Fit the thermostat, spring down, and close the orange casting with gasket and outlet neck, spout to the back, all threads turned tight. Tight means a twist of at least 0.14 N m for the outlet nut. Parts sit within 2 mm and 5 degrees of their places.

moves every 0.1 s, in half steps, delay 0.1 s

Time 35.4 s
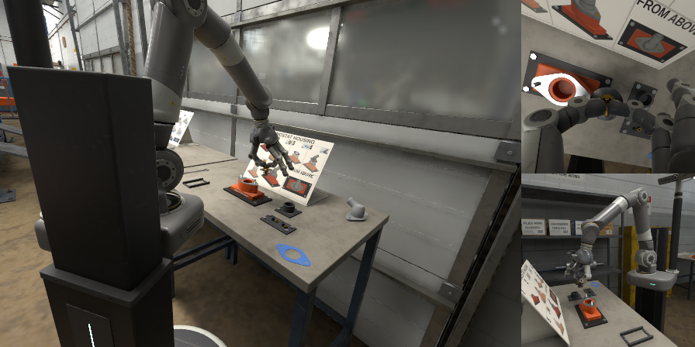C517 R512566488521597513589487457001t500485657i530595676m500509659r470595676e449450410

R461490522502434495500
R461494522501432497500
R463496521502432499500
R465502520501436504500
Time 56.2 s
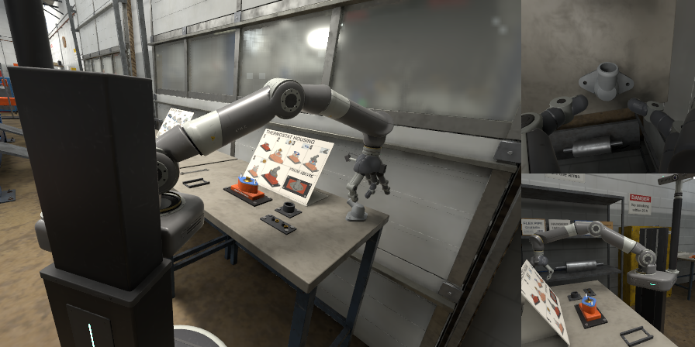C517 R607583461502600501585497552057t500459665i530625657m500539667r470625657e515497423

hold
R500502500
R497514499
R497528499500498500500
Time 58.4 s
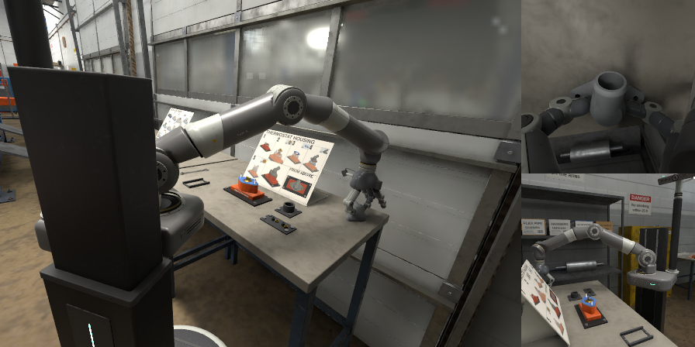C517 R606599461503600501585497553046t500463658i530625657m500533660r470625657e517501424

Rt500507502i500494505m500486494r500493506
Rt500512499i500492507m500481492r500493506
Ri500492507r500492506
Rt500513493i500492506m500481493r500492506
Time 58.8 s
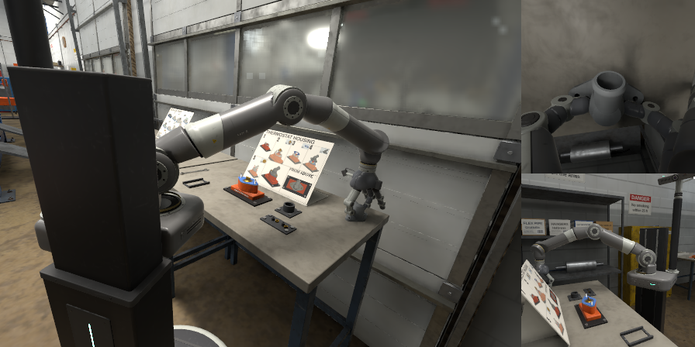C517 R606599461503600501585497553042t500464661i530619662m500530659r470619662e517501424

Ri500492506r500492506
Ri500492505r500492505
Rt500512494i500492505r500492505
Rr500492505
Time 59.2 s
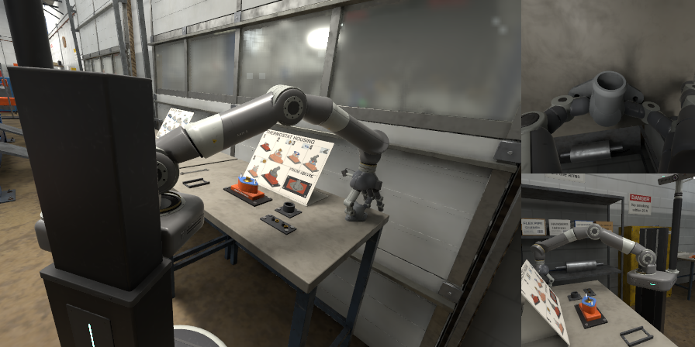C517 R606599461503600501585497553042t500464660i530609669m500530659r470609669e517501424

R498488501i500493504r500492505
R496470501502500499500i500494503r500492504
R488450503502504495500
R476434505503508490500i500495502e463432482
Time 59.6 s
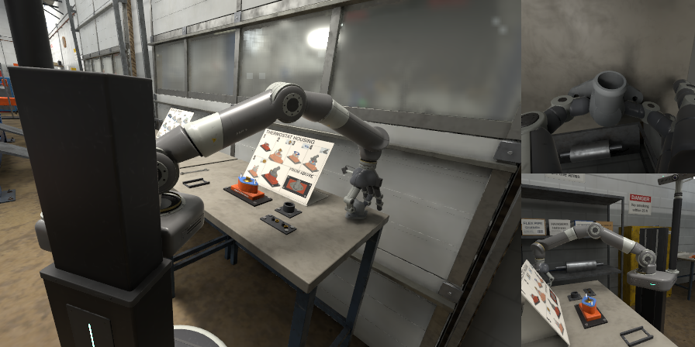C517 R606595461504600502585496552042t500464660i530601673m500530659r470599674e516499423

R461426511507512486500i500495502r500496501e444412479
R446432515510518483500e428400475
R432442518512522480500i500496502e416400473
R419448523516524481500e405406477
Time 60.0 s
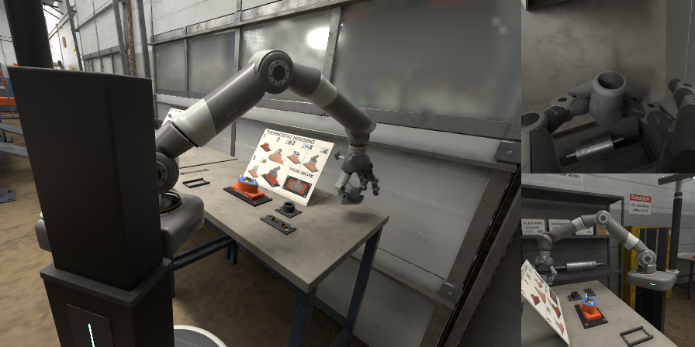C517 R597580464516598507589482542042t500464660i530596675m500530659r470595676e504481419

R411452524518528484500
R405458527518530491500
R403464527518530497500
R401470528518530502500
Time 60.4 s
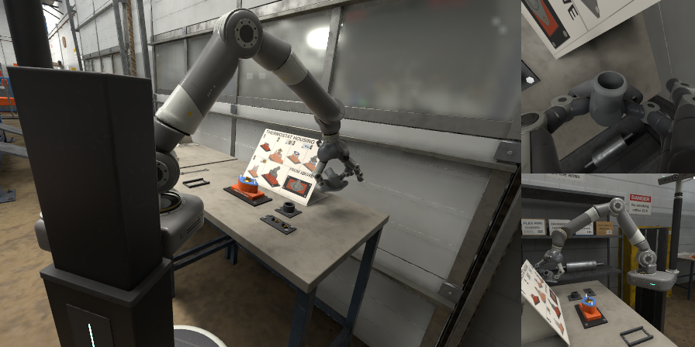C517 R577570470529594515593468518042t500464660i530594677m500530659r470594676e483463415

R402474530517530506500
R402478530514530509500
R402482530513530512500
R400484531512530515500
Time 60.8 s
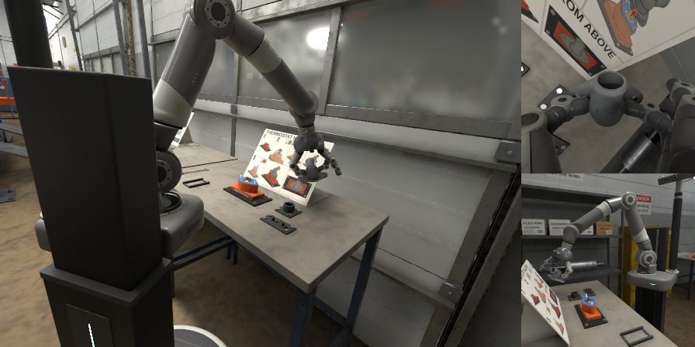C517 R556565476530593520595471492042t500464660i530594677m500530659r470594676e465454413

R400486531512530515500
R403490532510530515500
R401492533507530519500
R401496533505530519500
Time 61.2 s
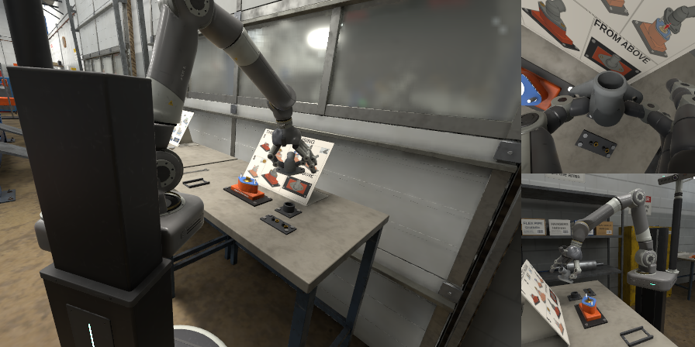C517 R534563483525594522593483467042t500464660i530594677m500530659r470594676e453451410

R401498533502532521500
R401502533494532524500
R404506534488532524500
R408514534481532523500
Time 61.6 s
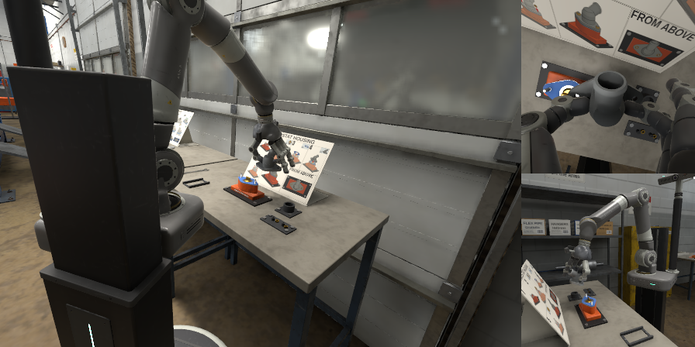C517 R512563490515598516583496445042t500464660i530594677m500530659r470594676e448450409

R414522532478530521500
R433534526481524516500e532516548
R457540517485516510500
R481538507491508506500
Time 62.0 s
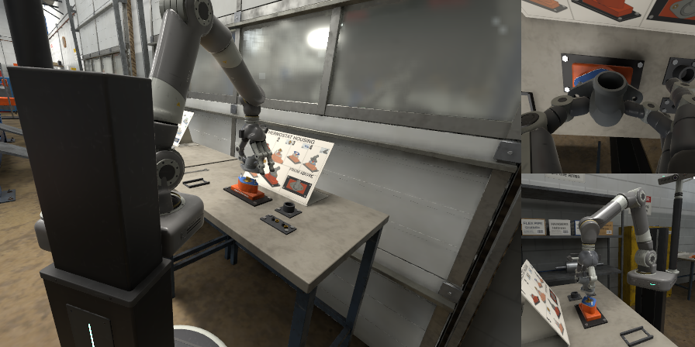C517 R495569496504600500570497429042t500464660i530594677m500530659r470594676e451452418

R494528502
R500514500
hold
hold
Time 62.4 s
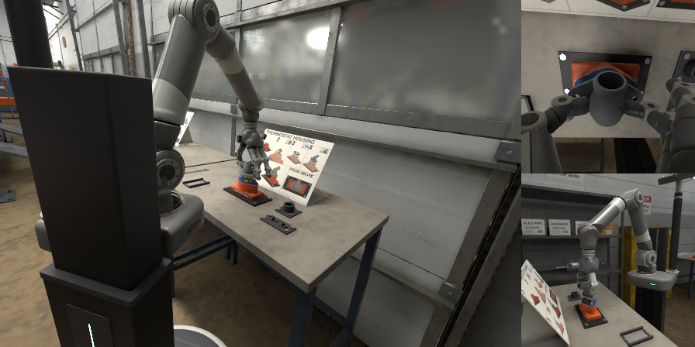C517 R493574497502600497569496428042t500464660i530594677m500530659r470594676e455454423

R500498500
R500502500
R503506501502498499500
R503508503
R501508504
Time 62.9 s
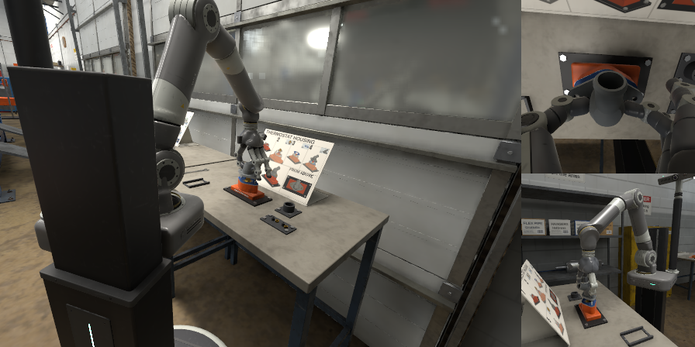C517 R494575497503600498570497428042t500464660i530594677m500530659r470594676e455454423

R501510502499500498500
R500510500
R500510500
R500510500
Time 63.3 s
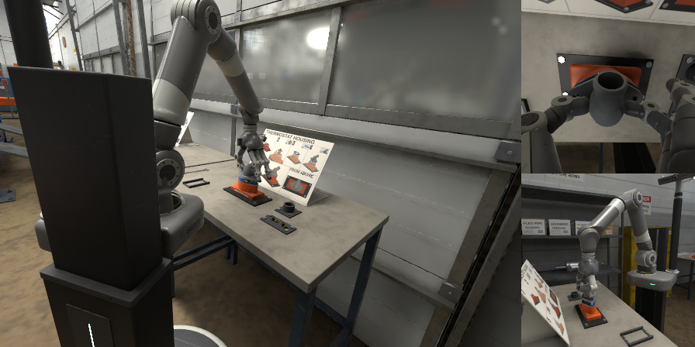C517 R494577497503600497570496428042t500464660i530594677m500530659r470594676e455454424

R499510498
R499510498
R500510500
R500510500
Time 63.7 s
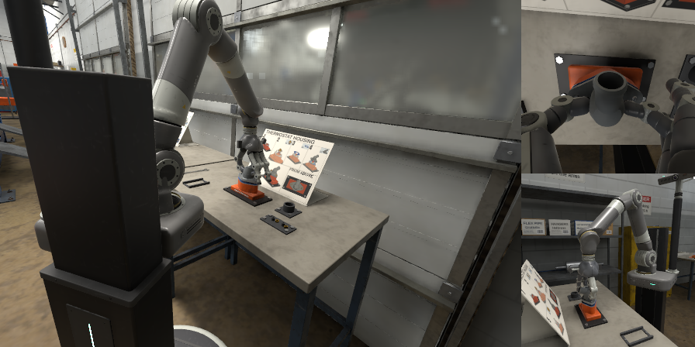C517 R494579497503600497570496428042t500464660i530594677m500530659r470594676e456455425

R500510500
R500506500
R500502500t500512494m500482494
hold
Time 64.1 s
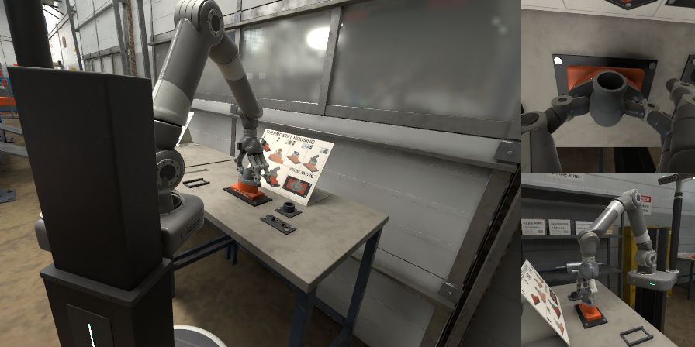C517 R494581497504600497570496428042t500464659i530594677m500530659r470594676e457455426

hold
Rt500507497m500490497
R500500500t500501500m500499500
R500498500t500499501m500501500
R500494500t500498505m500502500
R500480500t500498506m500503500
R501460497502500499500t500497507m500503501
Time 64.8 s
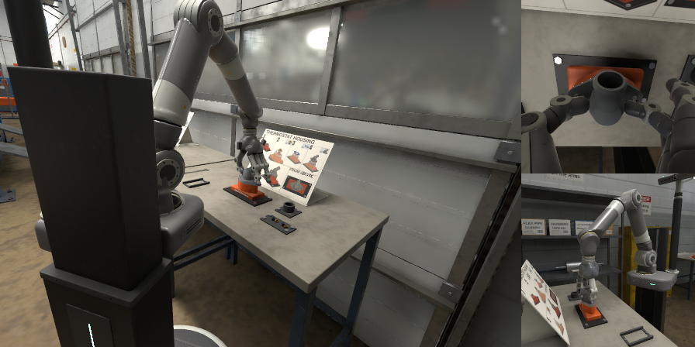C517 R494580497504600497570496428047t500462662i530594677m500532660r470594676e457455426

R505444490507506497500t500498504i500504498m500504504r500504498
R510438477516514496500t500501497i500516491m500504505r500514493
R520448451527528492500t500501496i500520489m500503504r500522488
R532464429534542489500i500520488r500520488
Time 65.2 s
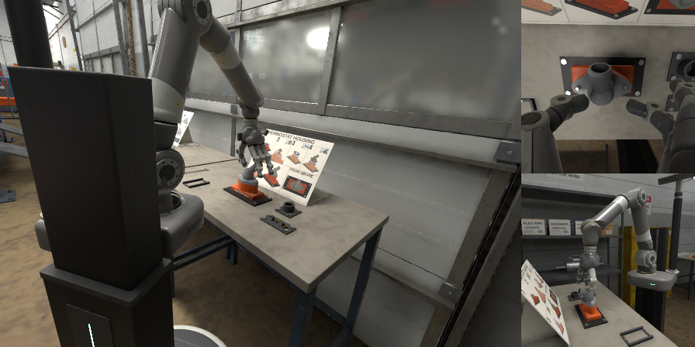C517 R496568494507600506564500423053t500460665i530602672m500537664r470602672e451451417

R541478413533552491500i500515489r500514490
R545490407526556494500i500511491r500510492
R547504406517560500500r500507494
R545512407509560505500r500505496
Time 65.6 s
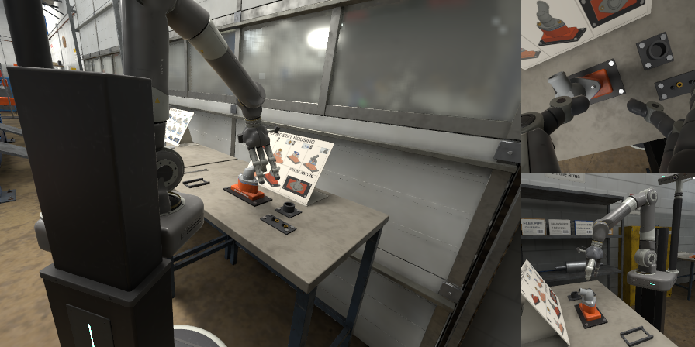C517 R505564475519596523529517406053t500461663i530621660m500538665r470621660e436448398

R546520411504560509500i500502498
R547528413500558511500
R546538415494556517500t500499500
R545548418488554524500
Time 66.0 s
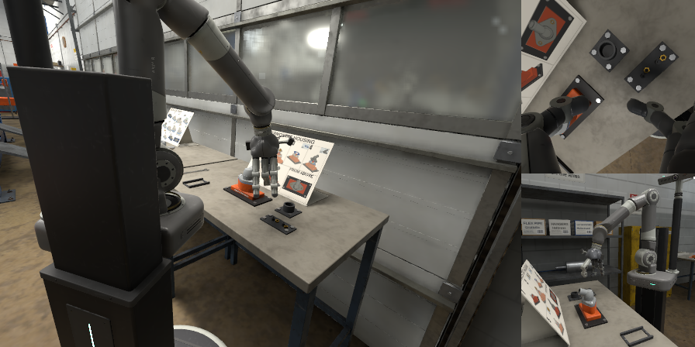C517 R515569455520596517484520404053t500461663i530624657m500538665r470625657e433448395

R541562430485546527500
R534572444483538528500
R522572463487526520500
R512564482492514512500
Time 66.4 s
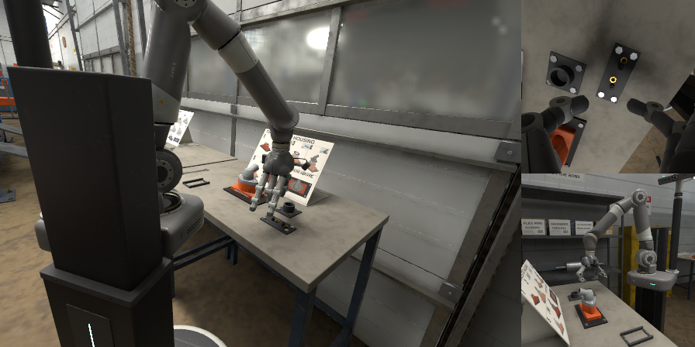C517 R522584440503600503450504413054t500460663i530624657m500538665r470625657e450449404

R503548492
R501532497
R499516498
hold
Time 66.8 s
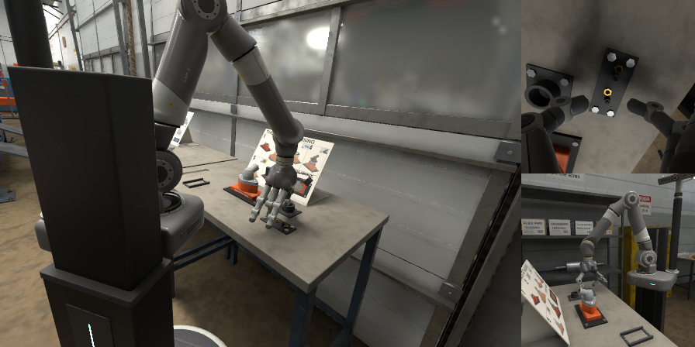C517 R523593439499600500447500415054t500460663i530624657m500538665r470625657e461453410

R498498501500500500500
hold
hold
R501514502t500502497m500496495
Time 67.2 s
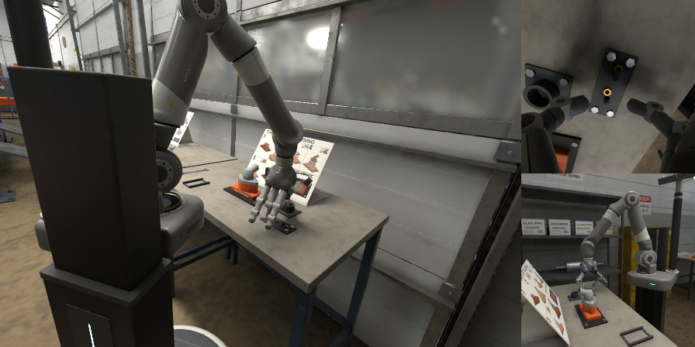C517 R523593439499600500447500415054t500460663i530624657m500538665r470625657e461453410

R501528502t500512495m500488495
R500534500499500498500
R499534498m500490499
R500526500
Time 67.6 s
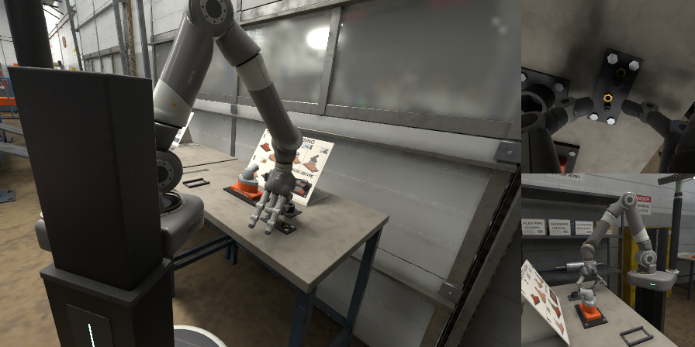C517 R523599439500600500447500415035t500469658i530624657m500527660r470625657e465454412

R500518500t500502500m500495500
R500508500t500503501m500499500
R500502500t500506499i500498502m500495497r500498502
Rt500502500i500501500m500498500r500501500
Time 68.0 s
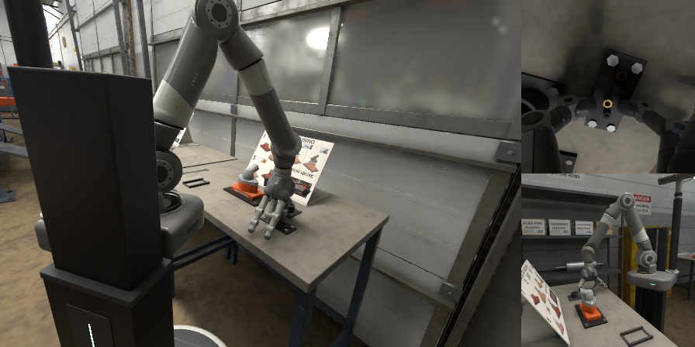C517 R523602439500600500447500415026t500473658i530624657m500523660r470625657e468455414

Rt500501500m500499500
Rt500505498i500497503m500491497r500498502
Rt500503500i500499500m500497501r500499500
Rt500504500m500496501
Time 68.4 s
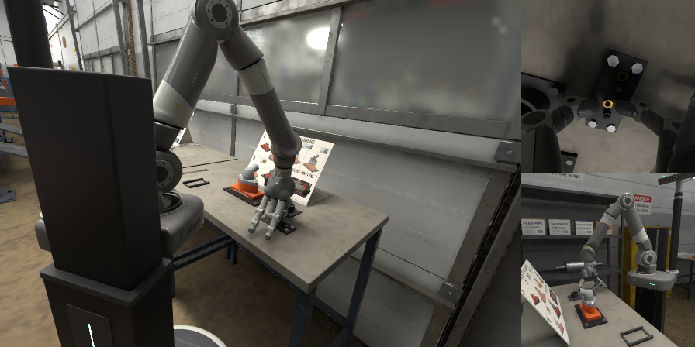C517 R523602439500600500447500415017t500477657i530623659m500517658r470624658e468455414

Rt500503501m500498502r500502498
Rt500504501m500496501
Rt500504500m500495500
Rt500505500m500495500
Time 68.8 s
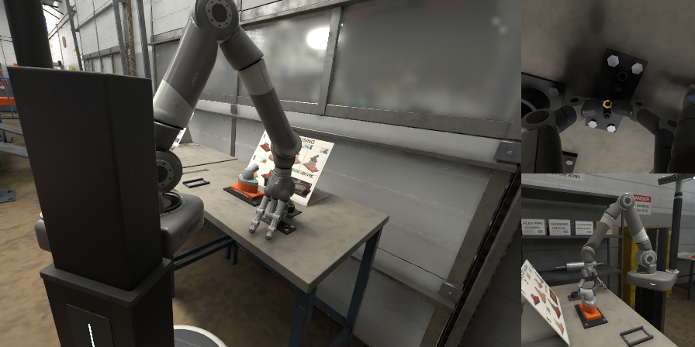C517 R523602439500600500447500415010t500481658i530619662m500514660r470621660e468455414

Rt500504500m500495500
Rt500500499m500499499
Rt500501498i500504497m500496497r500501499
Rt500502498i500499500m500495497r500497502
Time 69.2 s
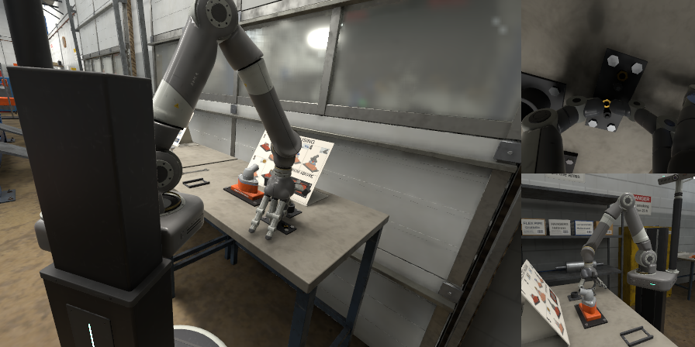C517 R523602439500600500447500415006t500482658i530619662m500512660r470622659e467455414

Rt500503498i500497502r500494504
Ri500493506m500494498r500493505
Rt500504498i500492506r500495504
Ri500492506r500498502
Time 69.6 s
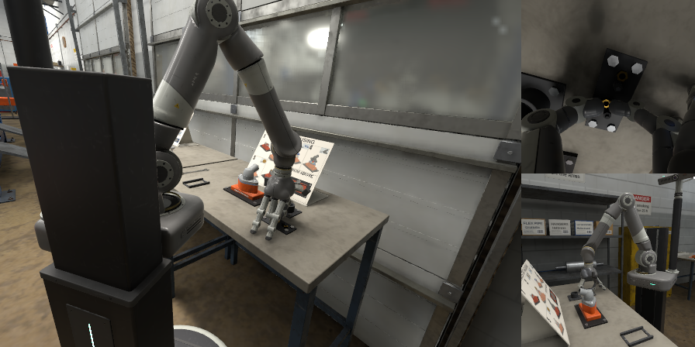C517 R523602439500600500447500415006t500482658i530616664m500511660r470610669e468455414

Ri500492505r500499500
R500498500i500492505r500499501
R500482500i500493504r500497502
R499460503500498500500i500492504r500494503
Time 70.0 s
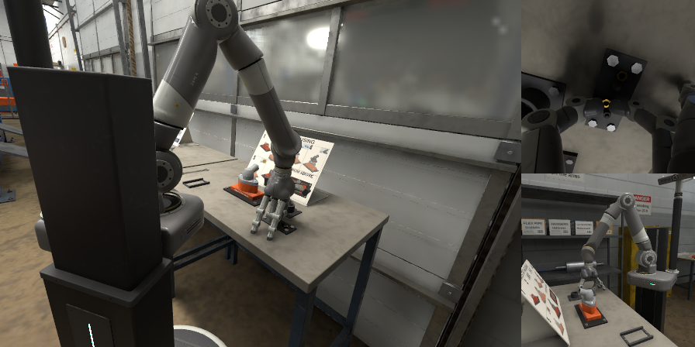C517 R523602439500600500447500415005t500482658i530606671m500511660r470609669e467455414

R496438506502490495500i500494503r500497502
R490424513503478492500i500494503r500498501
R482422524506462487500i500494503r500496502
R476428537507446480500r500498501
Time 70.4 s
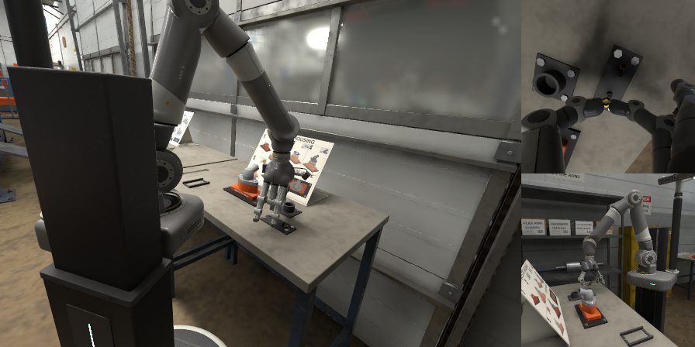C517 R522587441505600502458504410005t500482658i530599675m500511660r470605672e457451408

R474440543505438479500r500497501
R474450543503438481500r500497501
R474462543502436482500
R474468543500436483500r500496502
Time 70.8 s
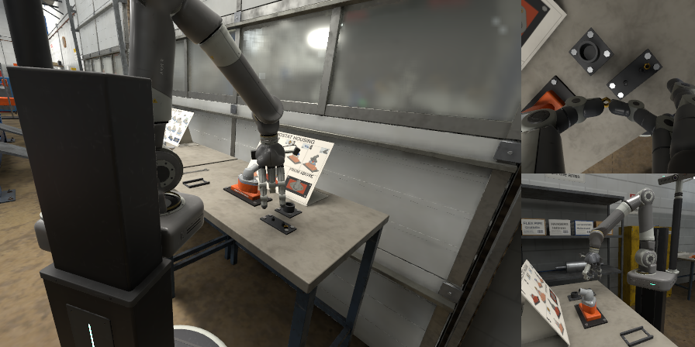C517 R517575451517598511504511401005t500482658i530595676m500511660r470600674e441448399

R472472543496436484500r500495502
R475474544495436487500
R475478546495436487500
R475482546493436488500
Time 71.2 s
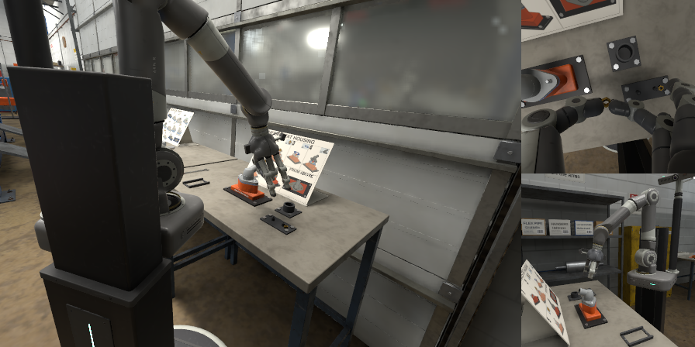C517 R511569460522596518552504415005t500482658i530595676m500511660r470595676e434448395

R475484544491436488500
R475486544491436488500
R475488544491436488500
R475490546491436488500
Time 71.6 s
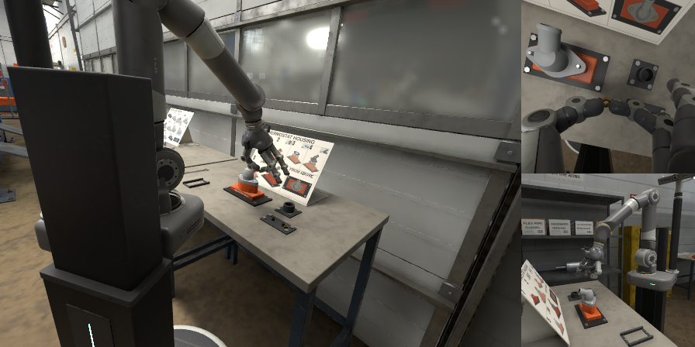C517 R505565470521595522586492450005t500482658i530595676m500511660r470595676e433448394

R475492546491436488500
R475494544489436489500
R475496544489436489500
R475498546489436489500
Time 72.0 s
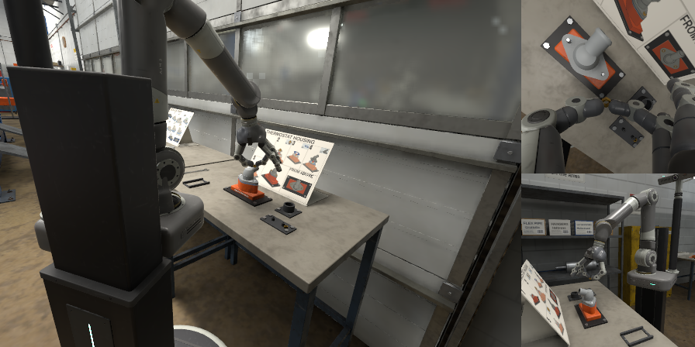C517 R500564481518595524598481498005t500482658i530595676m500511660r470595676e435448396

R475500546487436490500
R475502544486436493500
R475504546484436493500
R477508546483436496500
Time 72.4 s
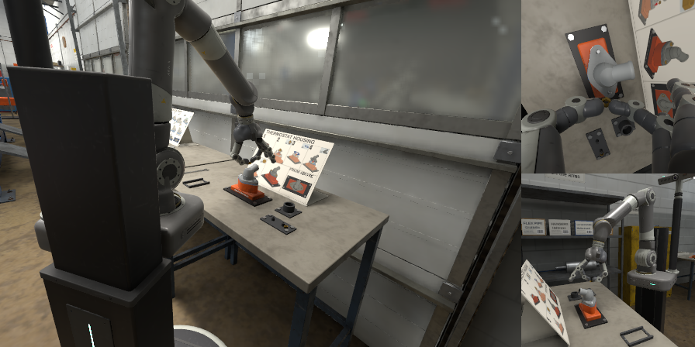C517 R494564491514597522586477547005t500482658i530595676m500511660r470595676e439448402

R477512546480436499500
R477516546479436502500
R477520546480440504500e544518562
R478528543479444506500
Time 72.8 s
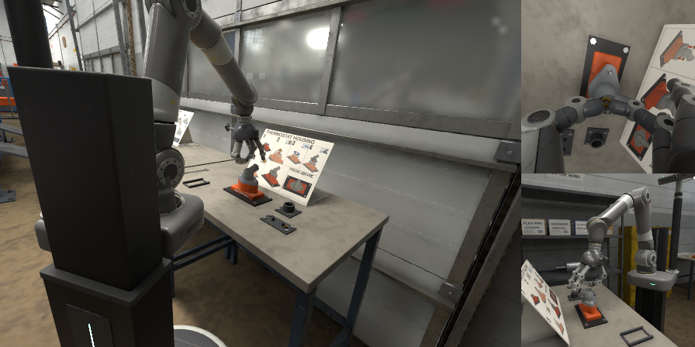C517 R489567501506599512552487584005t500482658i530595676m500511660r470595676e445450413

R486540531483456505500
R490548523487468505500
R492542512493484503500
R499530503
